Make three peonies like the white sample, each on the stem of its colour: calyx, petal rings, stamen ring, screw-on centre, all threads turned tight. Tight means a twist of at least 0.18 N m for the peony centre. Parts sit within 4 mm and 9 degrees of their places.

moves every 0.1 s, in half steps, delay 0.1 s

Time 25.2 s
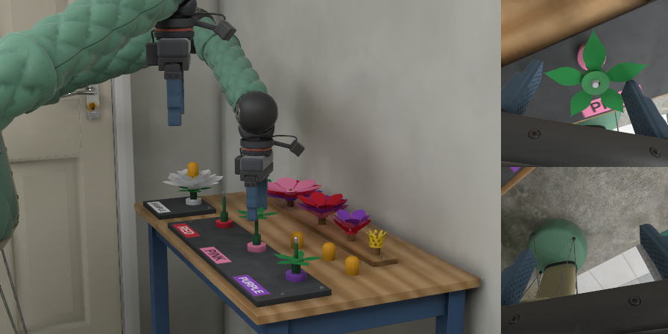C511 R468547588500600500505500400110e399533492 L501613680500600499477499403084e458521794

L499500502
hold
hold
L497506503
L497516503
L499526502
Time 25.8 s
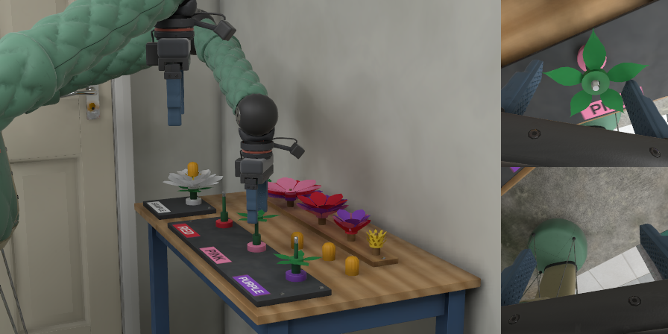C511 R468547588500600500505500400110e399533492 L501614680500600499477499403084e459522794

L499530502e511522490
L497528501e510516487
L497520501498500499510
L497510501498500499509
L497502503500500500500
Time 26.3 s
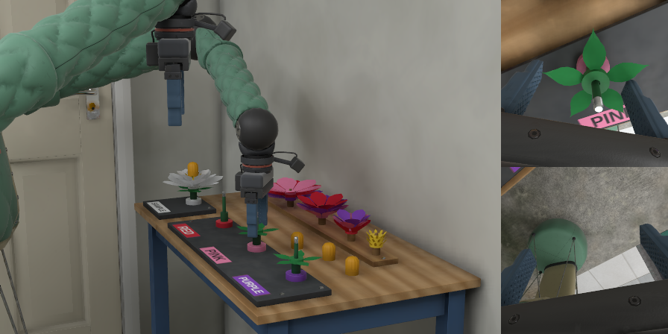C511 R468547588500600500505500400110e400533492 L501622680500600498477498403084e460525794

hold
L499496502
hold
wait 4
L497488501
L497478501
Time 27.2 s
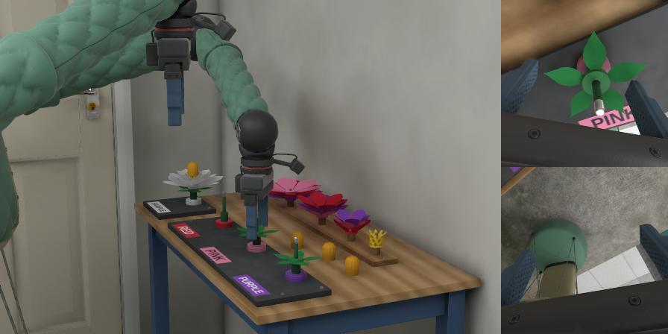C511 R468547588500600500505500400110e400533492 L501623680500600499477499403093e460525794

L498466504500494500500
L498458508500486500507
L499448517500480500500
L499446530500478500500e483474518
L500458553500476500500e476478533
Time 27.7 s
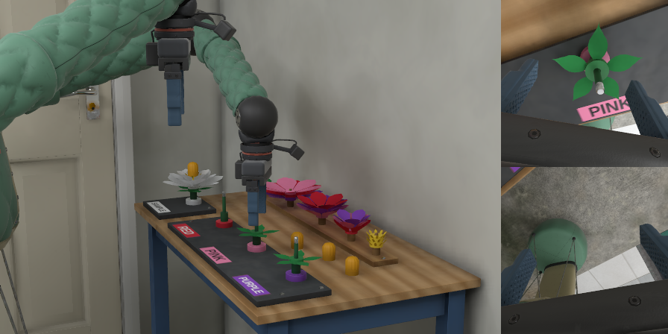C511 R468547588500600500505500400110e400533492 L501612683500600499488499401101e456519797

L500474572500474500500e471494548
L498488590500474500500e463504560
L499496603500474500500e456506568
L501498613500474500500e451512572
L500496610500476500500e450514570
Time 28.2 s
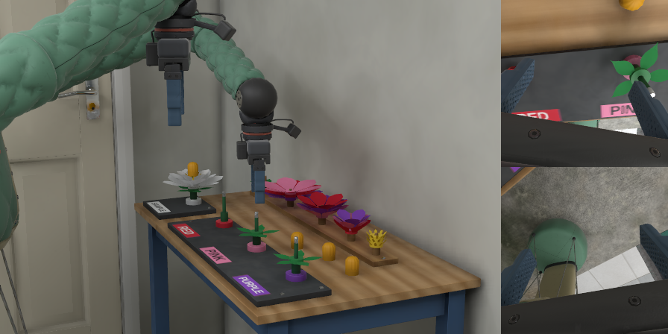C511 R468547588500600500505500400110e399533492 L501608705500600499512499401100e444518816

L502498611502476501500e449514567
L501498613502474501500e447514563
L501498613502474501500e446514561
L500498615500474500500e442518559
L501498613500474500500e444518554
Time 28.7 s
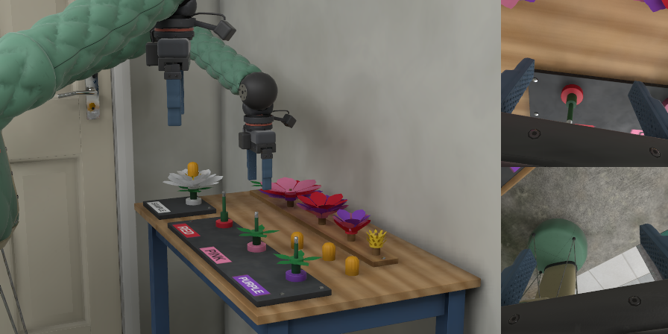C511 R468547588500600500505500400110e399533492 L502608731500600499533499405100e430520832

L499498612500476500500e443520551
L501500613502476501500e445520547
L501502613502474501500e448522542
L501504613502474501500e449520538
L500506615500474500500e451520535
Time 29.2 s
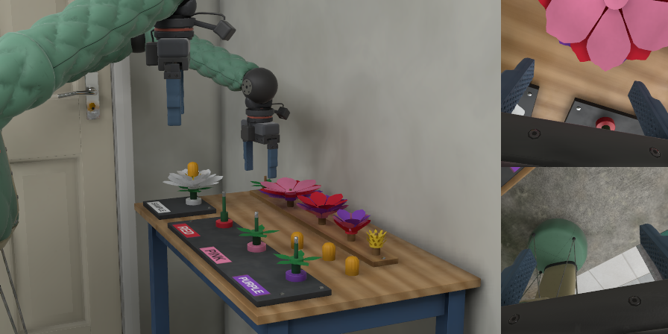C511 R468546588500600500505500400110e399534492 L503608761500600499554499416100e413525847

L500510610501476498500
L501512608503476499500
L500520606502474501500
L500526595500474500500e475520515
L500532577500474500500
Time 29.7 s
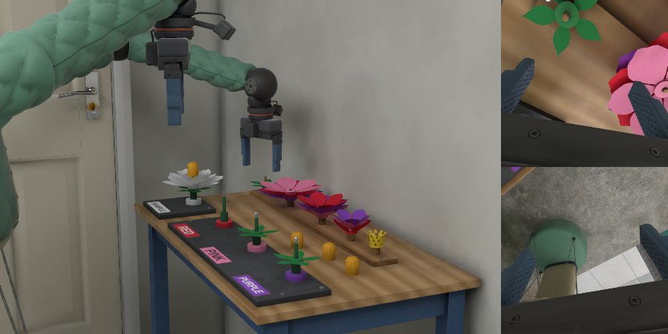C511 R468546589500600500505500400110e399533492 L503612791500600500572500431100e398531857

L499532555502476501500e495524506
L499530530502478501500e502532505
L499522513501484498500e509524500
L498512504501492498500e510512498
hold
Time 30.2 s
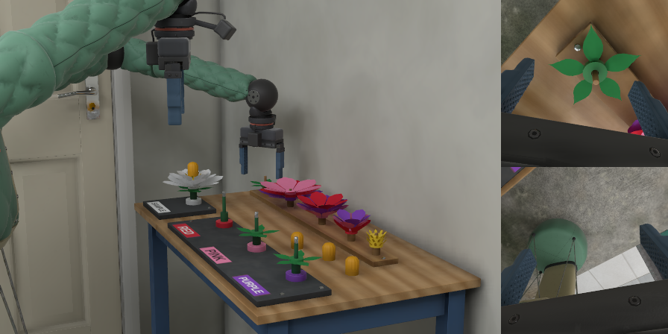C511 R468546589500600500505500400110e399533492 L504621804500600500585500447100e393538860

hold
hold
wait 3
L499496497
hold
hold
